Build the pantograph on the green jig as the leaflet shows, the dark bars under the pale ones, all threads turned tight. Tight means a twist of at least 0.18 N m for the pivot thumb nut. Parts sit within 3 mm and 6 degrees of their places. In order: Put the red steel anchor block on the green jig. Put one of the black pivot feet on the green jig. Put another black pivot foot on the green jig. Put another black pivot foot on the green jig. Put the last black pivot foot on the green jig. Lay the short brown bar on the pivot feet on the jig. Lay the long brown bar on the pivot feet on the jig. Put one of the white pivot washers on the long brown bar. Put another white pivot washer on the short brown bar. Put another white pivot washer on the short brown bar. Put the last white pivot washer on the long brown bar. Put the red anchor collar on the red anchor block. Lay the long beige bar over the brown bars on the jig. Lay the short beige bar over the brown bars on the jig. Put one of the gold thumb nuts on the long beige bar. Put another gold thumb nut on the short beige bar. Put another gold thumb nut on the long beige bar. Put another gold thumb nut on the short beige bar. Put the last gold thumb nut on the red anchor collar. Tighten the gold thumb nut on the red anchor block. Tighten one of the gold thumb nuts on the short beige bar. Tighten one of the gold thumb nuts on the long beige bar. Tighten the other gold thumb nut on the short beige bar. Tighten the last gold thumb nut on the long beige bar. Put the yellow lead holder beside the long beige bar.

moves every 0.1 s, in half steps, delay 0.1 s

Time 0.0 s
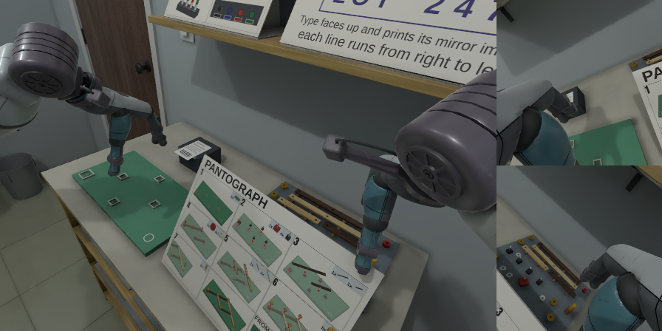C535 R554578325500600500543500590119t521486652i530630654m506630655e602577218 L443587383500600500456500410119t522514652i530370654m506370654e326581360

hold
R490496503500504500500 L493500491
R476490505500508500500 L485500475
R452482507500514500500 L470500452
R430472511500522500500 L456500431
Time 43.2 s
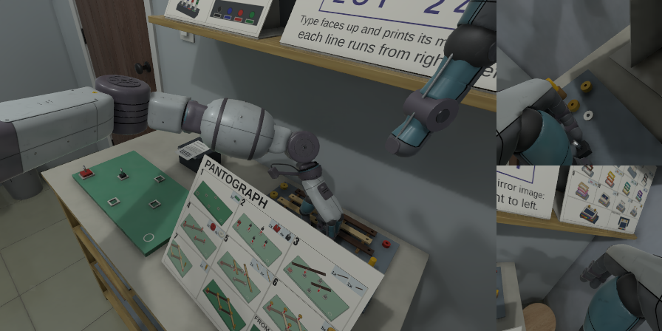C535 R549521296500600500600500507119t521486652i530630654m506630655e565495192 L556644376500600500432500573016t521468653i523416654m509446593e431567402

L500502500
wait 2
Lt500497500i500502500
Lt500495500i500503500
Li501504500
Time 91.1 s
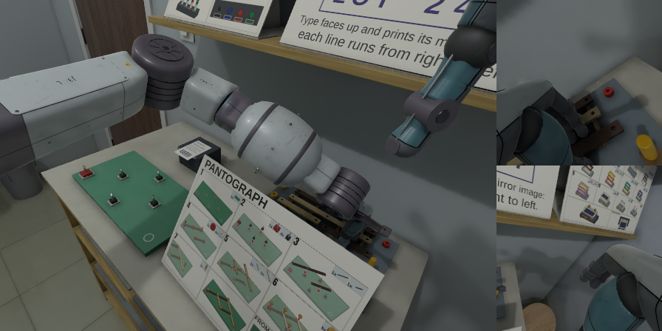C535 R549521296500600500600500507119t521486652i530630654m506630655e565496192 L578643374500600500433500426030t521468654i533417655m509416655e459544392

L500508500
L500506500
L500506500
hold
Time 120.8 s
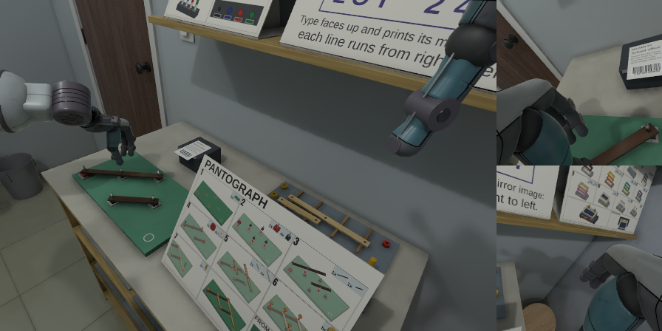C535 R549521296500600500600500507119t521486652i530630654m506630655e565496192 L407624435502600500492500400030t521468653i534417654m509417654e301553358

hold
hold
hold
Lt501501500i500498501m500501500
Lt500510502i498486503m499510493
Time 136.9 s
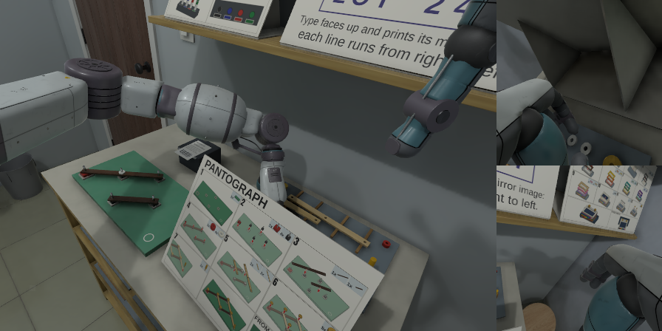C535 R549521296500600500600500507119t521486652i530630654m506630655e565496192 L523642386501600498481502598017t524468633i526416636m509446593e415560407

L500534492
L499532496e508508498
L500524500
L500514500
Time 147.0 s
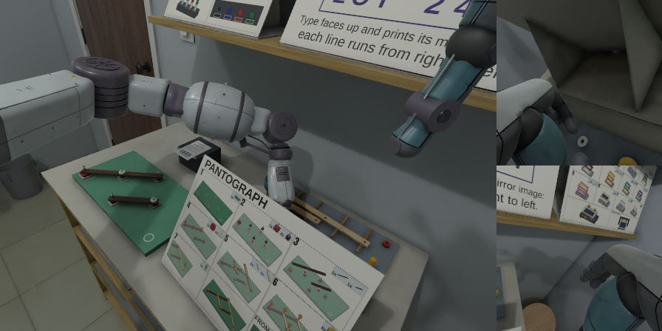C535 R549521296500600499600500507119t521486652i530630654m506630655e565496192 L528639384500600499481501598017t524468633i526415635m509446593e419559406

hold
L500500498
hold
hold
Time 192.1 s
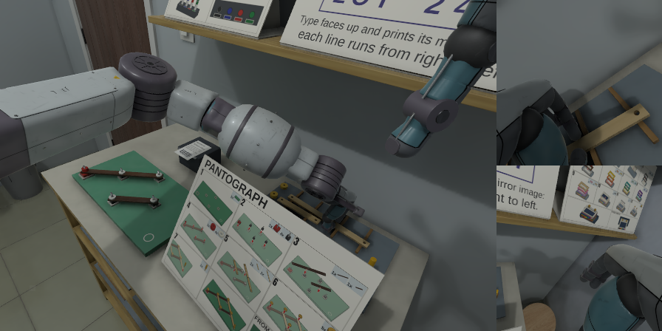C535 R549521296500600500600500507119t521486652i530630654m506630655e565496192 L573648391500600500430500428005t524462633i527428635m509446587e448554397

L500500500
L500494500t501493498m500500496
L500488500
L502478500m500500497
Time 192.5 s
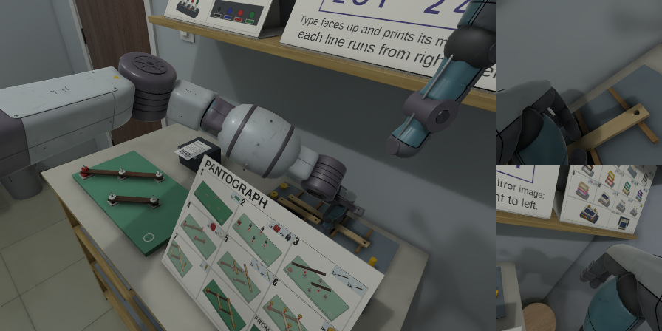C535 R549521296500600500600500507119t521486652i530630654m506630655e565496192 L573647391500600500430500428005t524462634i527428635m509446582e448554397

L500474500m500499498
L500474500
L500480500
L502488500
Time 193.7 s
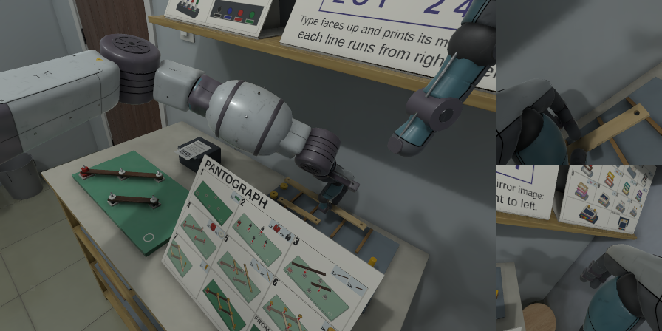C535 R549521296500600500600500507119t521486652i530630654m506630655e565495192 L566632395500600500428500430005t524462634i527428635m509445580e440546401

L390482564499514502500e378484530
L387486561499516502500e372488523
L384490556497516503500e375496517
L383488552497516503500e371494509
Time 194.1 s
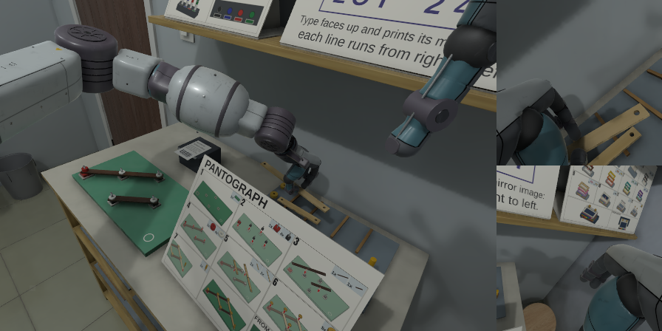C535 R549521296500600500600500507119t521486652i530630654m506630655e565496192 L544628408499600500421499439005t524462634i527428635m509445580e415543407

L379488546497516503500
L383478543499518502500
L377482537497518505500
L378474532497518503500
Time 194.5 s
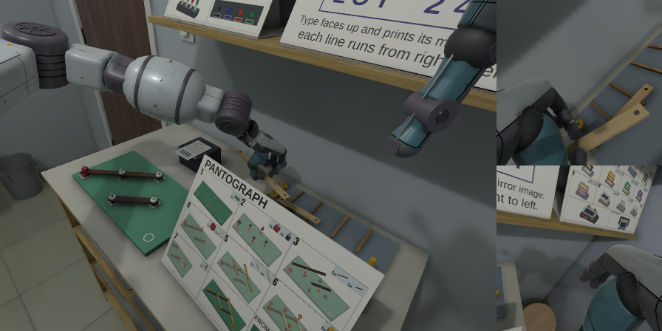C535 R549521296500600500600500507119t521486652i530630654m506630655e565495192 L519626417498600499414497449005t524462634i527428635m509445580e389543408

L378470524499518502500
L376470516499520504500
L375472510497520505500
L376474504497520505500
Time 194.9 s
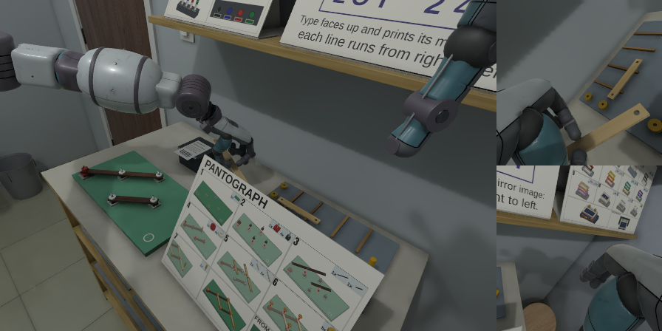C535 R549521296500600500600500507119t521486652i530630654m506630655e565495192 L494620421496600499408496461005t524462634i527428635m509445580e362545403

L375478494497520505500
L375484482499518504500e388528442
L378494471499518504500e390534433
L381508458497518505500e397538429
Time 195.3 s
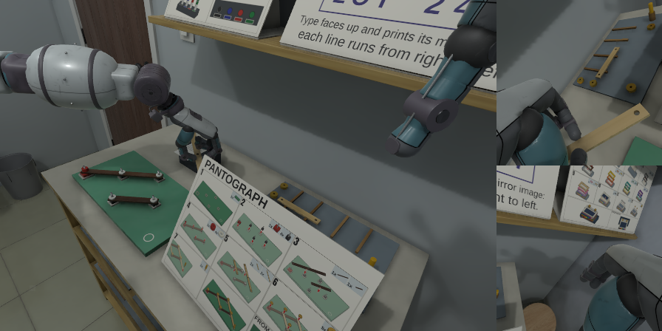C535 R549521296500600500600500507119t521486652i530630654m506630655e565495192 L468616419494600500404494473005t524462634i527428635m509445580e338549392

L394524442497514503500t500492496i501506498m500499499e408532429
L408544431497512503500e416530429
L430562426e439522442
L451564431499504502500e452514454
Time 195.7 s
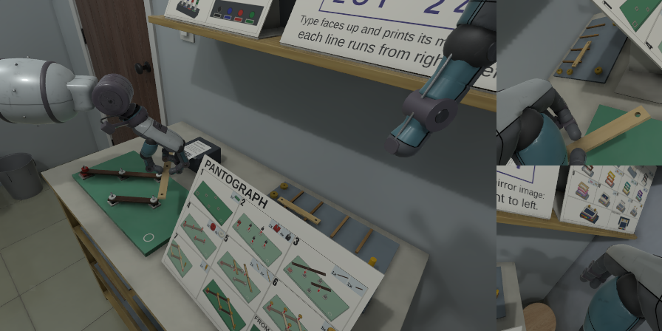C535 R549521296500600500600500507119t521486652i530630654m506630655e565496192 L447622407493600500402493483005t523462633i527427636m509444579e318556377

L471556445e470508470
L483540463
L494520481
hold
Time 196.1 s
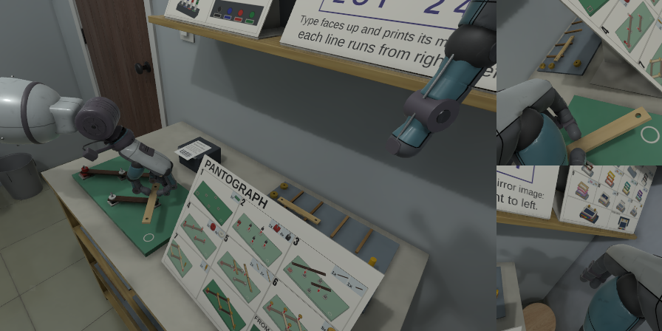C535 R549521296500600500600500507119t521486652i530630654m506630655e565496192 L442632397492600500402492484005t523461633i527427637m509444579e311559370

hold
hold
L492508500499496486500
L483516498499492476500
L483520498497492480500t502494498
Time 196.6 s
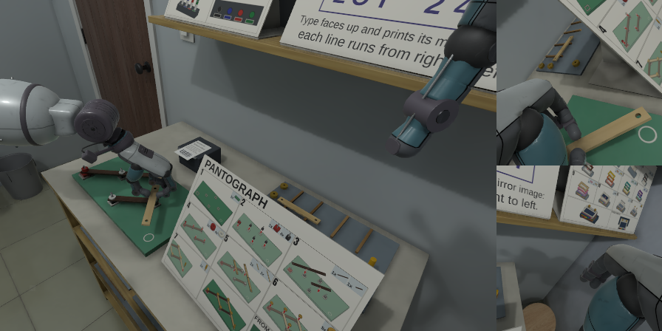C535 R549521296500600500600500507119t521486652i530630654m506630655e565496192 L442633397495600499402495483005t523461633i527427637m509444579e309559368

L493516497
L500514500
L502514501
L502512501
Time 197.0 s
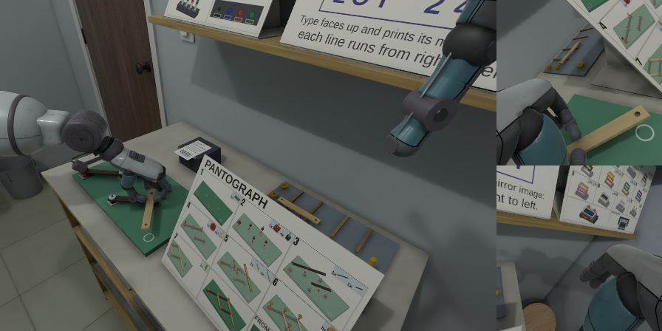C535 R549521296500600500600500507119t521486652i530630654m506630655e565496192 L440637396504600498402503480005t524462634i527428636m509444579e305560363

L500510500
hold
hold
hold
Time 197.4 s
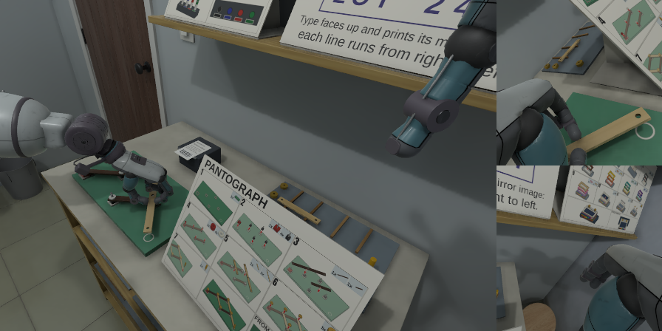C535 R549521296500600500600500507119t521486652i530630654m506630655e565496192 L440639396504600498402503480005t524462634i527428636m509444579e306560364

hold
L500498500
L500494500
L500488500
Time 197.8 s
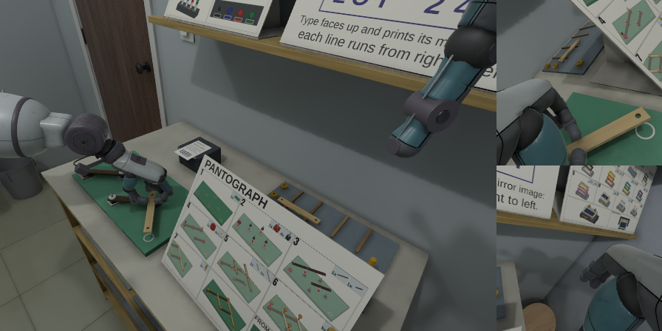C535 R549521296500600500600500507119t521486652i530630654m506630655e565496192 L440639396504600498402503480005t524462634i527428636m509444579e306560364

L500486500e499508496
L500482500
L500480500
L504482499501504506500
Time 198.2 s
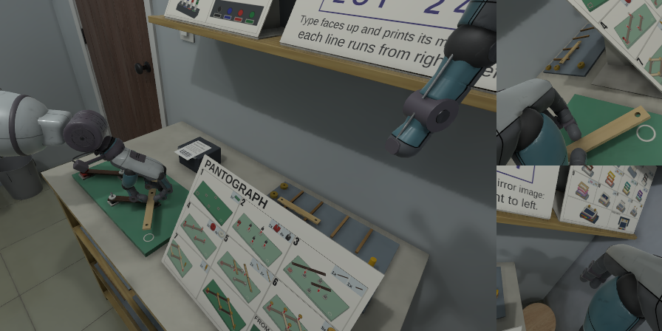C535 R549521296500600500600500507119t521486652i530630654m506630655e565496192 L440636396504600498402503480005t524462634i527428636m509444579e305561363

L508486500501506514500
L513490501502506516500
L513496503502504516500
hold
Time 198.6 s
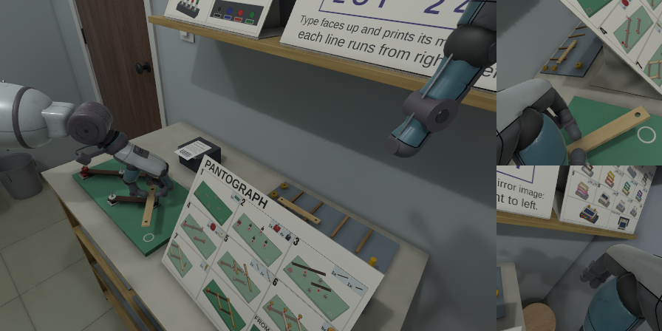C535 R549521296500600500600500507119t521486652i530630654m506630655e565496192 L441633396497600499402497483005t524462634i527428636m509444579e308559367

L502500501501502504500
hold
hold
L492508500496498491500
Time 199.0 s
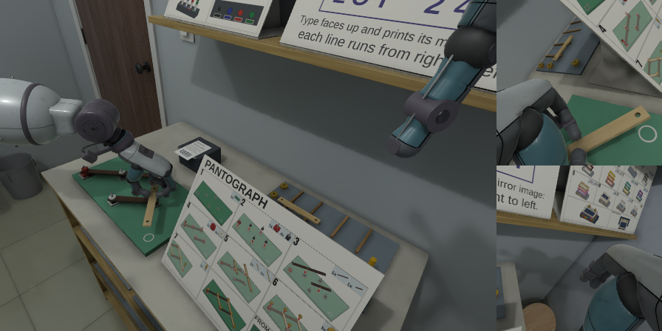C535 R549521296500600499600500507119t521486652i530630654m506630655e565496192 L442633397492600499402492484005t524462634i527428636m509444579e311558370

L485516499492498483500
L487520499493498485500
L494518499e491512488
L500514500e500510498
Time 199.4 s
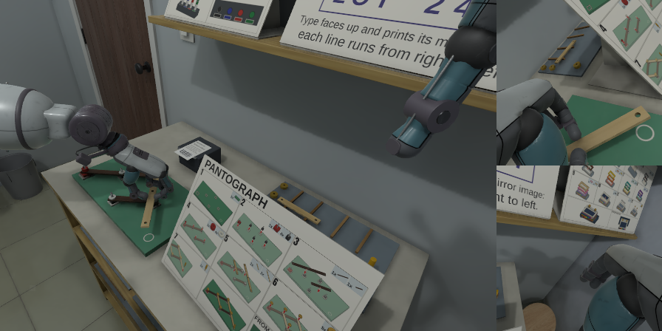C535 R549521296500600500600500507119t521486652i530630654m506630655e565496192 L440635396500600496401499483006t524462634i527428636m509444579e307559366

L502512500e500504500
L500514500e500498502
L500510500e503496503
hold
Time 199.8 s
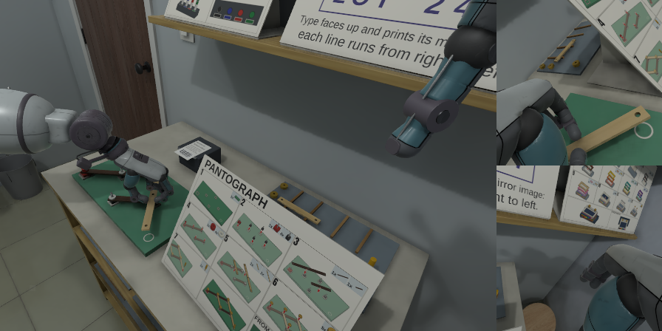C535 R549521296500600500600500507119t521486652i530630654m506630655e565496192 L440638396501600495401500483006t524462634i527428636m509444579e307560366

L500500500
hold
hold
L502502501498500511500
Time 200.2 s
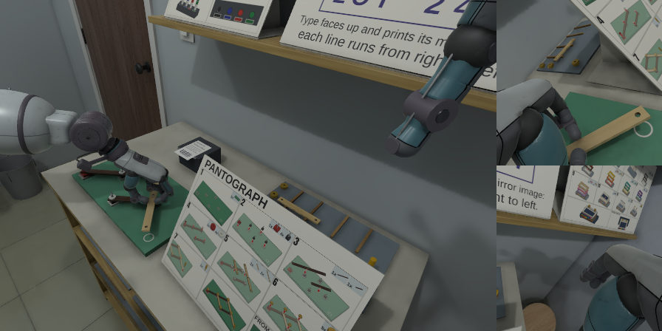C535 R549521296500600500600500507119t521486652i530630654m506630655e565496192 L440639396501600495401500483006t524462634i527428636m509444579e307560366

L504502501498500519500
L509502502497500521500
L506504501498500519500
L502508501499500513500
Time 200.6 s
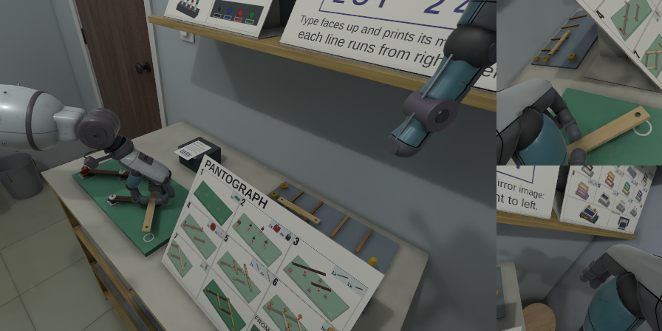C535 R549521296500600500600500507119t521486652i530630654m506630655e565496192 L440639397491599494402490483006t524462634i527428636m509444579e312558371

L500508500499500504500
L498506499500500492500
L495504497502500483500
L493504497503500479500e464516461
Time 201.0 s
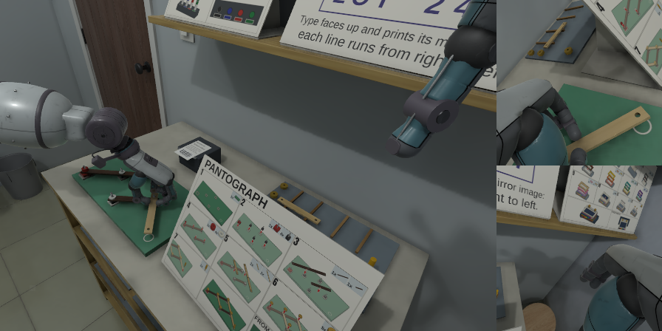C535 R549521296500600499600500507119t521486652i530630654m506630655e565496192 L441641397487599493402486483006t524462634i527428636m509444579e314557373

L494502499503500479500
L496500501503500485500
hold
hold
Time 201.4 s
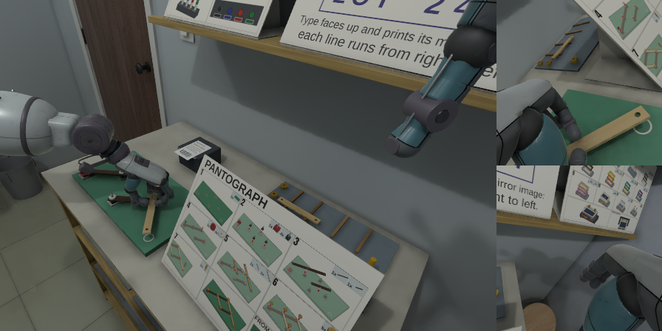C535 R549521296500600500600500507119t521486652i530630654m506630655e565496192 L440641396501600495401500483006t524462634i527428636m509444579e308559366

hold
hold
Lt501497498i501503498
L500500500t500501500i500501500
Li500499500
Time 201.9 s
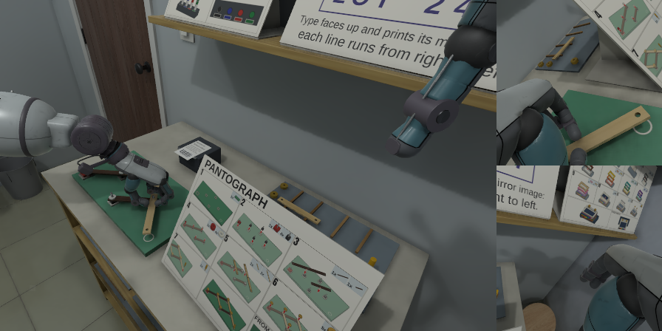C535 R549521296500600500600500507119t521486652i530630654m506630655e565496192 L440641396501600495401500483006t524462634i527428636m509444579e308559366

Lt500501500
Lt500501500i500498500m500500501
Lt500504500i499493500m500501506
Lt500507501i499490499m500500507
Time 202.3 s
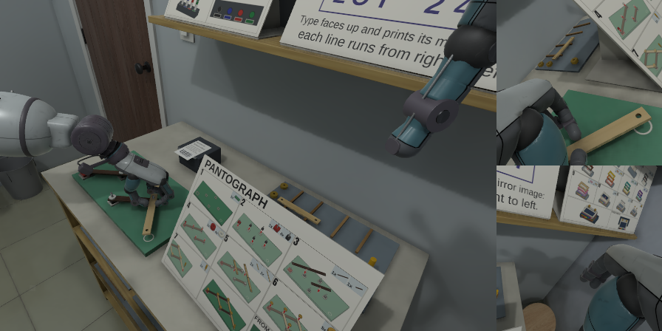C535 R549521296500600500600500507119t521486652i530630654m506630655e565496192 L440641396501600495401500483007t524463634i527427636m509444579e308559366

Lt500507500i499490499m500500507
Lt500503499m500500507
Lt500500499m500501506
L500492500t500498500m500501505
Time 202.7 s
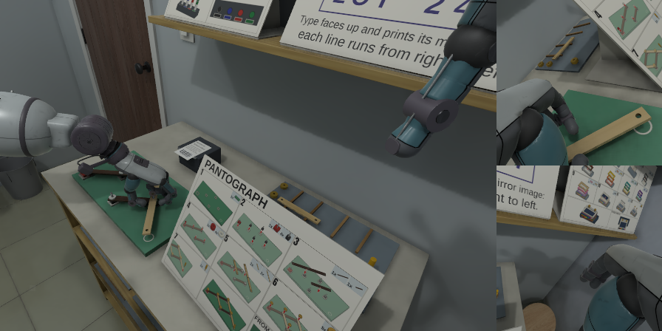C535 R549521296500600500600500507119t521486652i530630654m506630655e565496192 L440641396501600495401500483019t524470633i526415635m509445588e308559366

L500476500
L509464502500498500500
L526460504500494500500
L554464510500490500500e536496539
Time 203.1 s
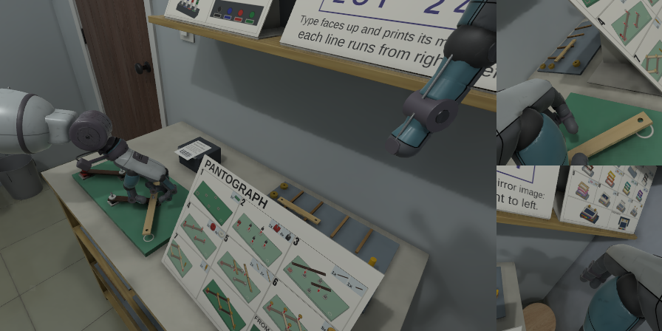C535 R549521296500600500600500507119t521486652i530630654m506630655e565496192 L441637397501600496402500483018t524468633i526415635m509446593e307559366

L586470519502484501500e563488568
L608474524502482501500e585480585
L618476524502480500500e603472589
L620472523502482500500i500501500
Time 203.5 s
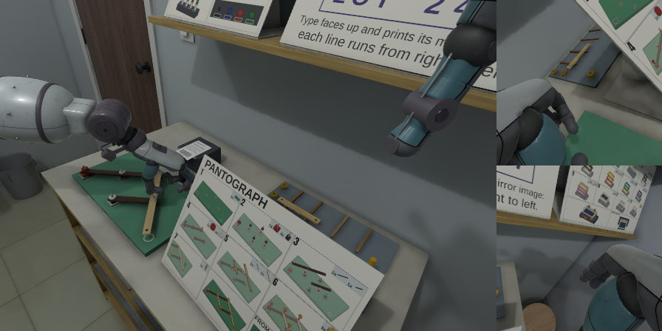C535 R549521296500600499600500507119t521486652i530630654m506630655e565496192 L456630400501600496404500473017t524468633i526415635m509446593e319557378

L620466524502482500500
L618462522502484500500
L618460520502486500500
Re500500500 L619460518504486499500e619458553
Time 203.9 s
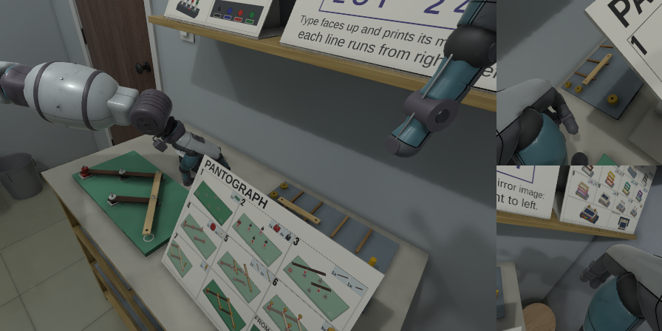C535 R549521296500600499600500507119t521486652i530630654m506630655e565496192 L477625404501600496407499462017t524468633i526416635m509446593e342550394

L621464515504486499500
L624470510504484499500
L624486502502482500500
L624500494502482500500e639470525
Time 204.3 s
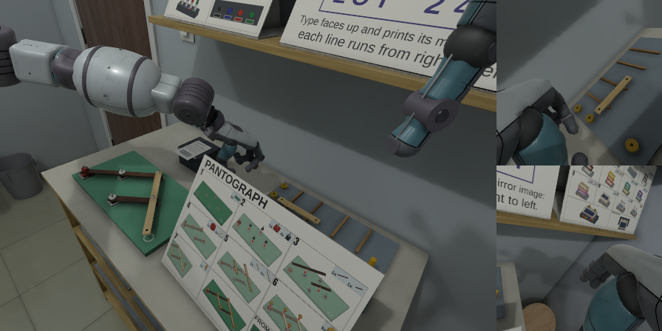C535 R549521296500600499600500507119t521486652i530630654m506630655e565496192 L505617408501600497412499452017t524468633i526416635m509446593e368542404

L622516486502480500500
L616534479504478501500
L608552471504476501500
L595566466504476499500e632520494
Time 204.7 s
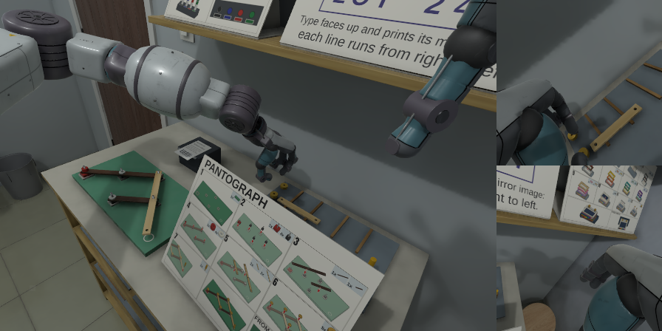C535 R549521296500600499600500507119t521486652i530630654m506630655e565496192 L530619405500600498420499440017t524468633i526416635m509446593e397537408

L580574463504478499500e617526489
L560568468502482500500e593524487
L542552476502488500500
L524530486502492500500
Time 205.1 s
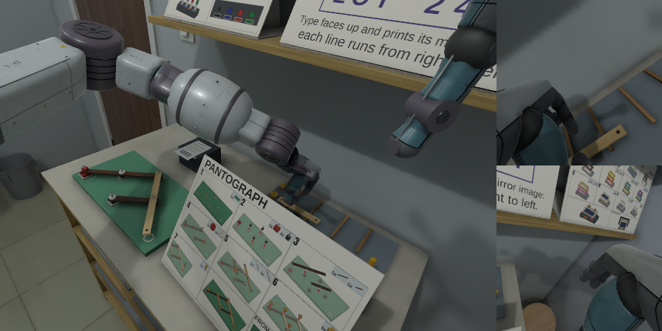C535 R549521296500600499600500507119t521486652i530630654m506630655e565496192 L547633398500600499430499428017t524468633i526416635m509446593e421542406

hold
hold
L498500500
hold
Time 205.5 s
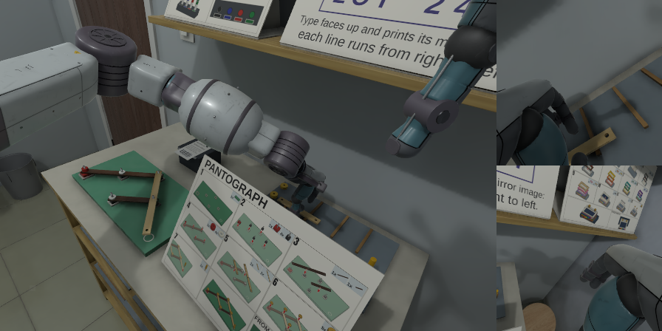C535 R549521296500600499600500507119t521486652i530630654m506630655e565495192 L550636397500600500433500426017t524468633i526416635m509446593e426544405

hold
L506512507
L511526514
L514536515
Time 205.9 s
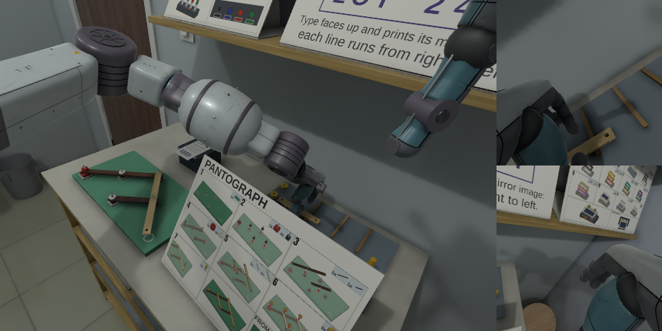C535 R549521296500600500600500507119t521486652i530630654m506630655e565495192 L550637397500600500433500426017t524468633i526416635m509446593e426544405

L511536512
L506534507
L502530501e508512498
L502520500e506506499
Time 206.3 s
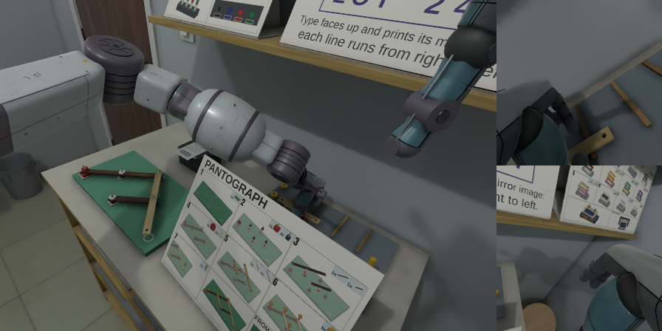C535 R549521296500600499600500507119t521486652i530630654m506630655e565495192 L553644399499600499433499426017t524468633i526416635m509446593e429548404

L500514500e504504499
L500506500
hold
hold
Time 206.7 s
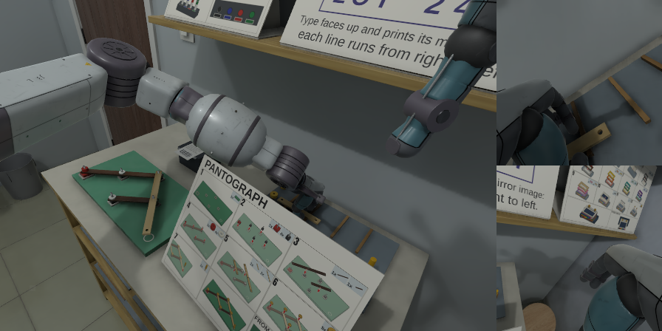C535 R549521296500600500600500507119t521486652i530630654m506630655e565496192 L553648400500600500433500426017t524468633i526416635m509446593e430549404

hold
Lt500497500i500504500
Lt500496500i500505500
Lt500496500i500505500
Lt500497500i501505500
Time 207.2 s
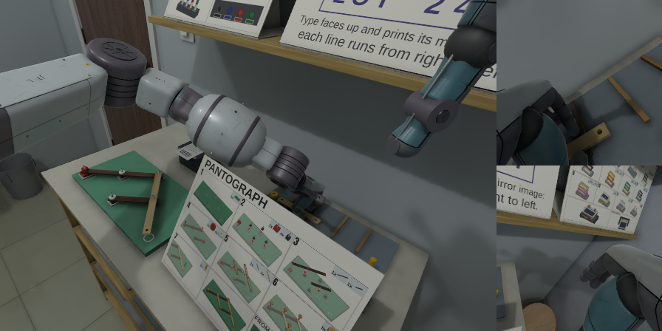C535 R549521296500600500600500507119t521486652i530630654m506630655e565496192 L553648399500600500433500426012t524465633i526420635m509446593e430549404

Li501505500
Lt500498500i501505500
Lt500498500i500505500
Lt500497500i500505500
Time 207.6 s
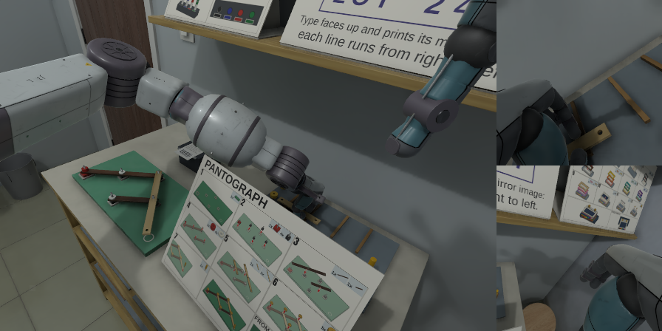C535 R549521296500600500600500507119t521486652i530630654m506630655e565496192 L553648399500600500433500426006t524462634i527426635m509446593e430549404

Lt500501500i500501500
Lt500498498i500502498m500500499
Lt501497498i501503498m500501496
hold
Lt501495498i501505498m500500496
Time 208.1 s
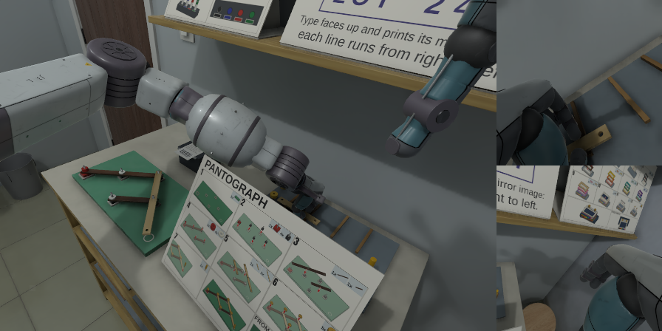C535 R549521296500600500600500507119t521486652i530630654m506630655e565496192 L553648399500600500433500426005t524462633i527427635m509446591e430549404

Lt500494498m500500496
Lm500500496
Lm500500496
hold
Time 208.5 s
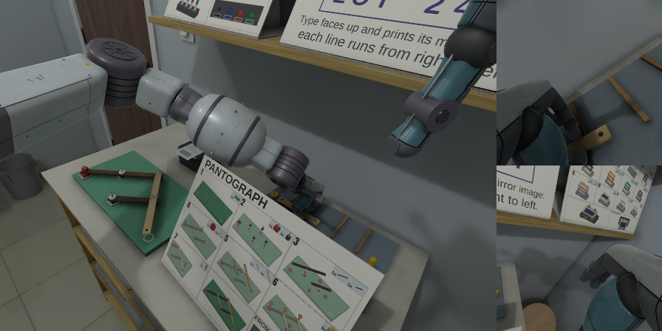C535 R549521296500600500600500507119t521486652i530630654m506630655e565496192 L553648399500600500433500426005t524462633i527427635m509446586e430549404

L500492500m500500496
L500474500
L489450505500502500500m500499497
L469432509500506500500e453464511
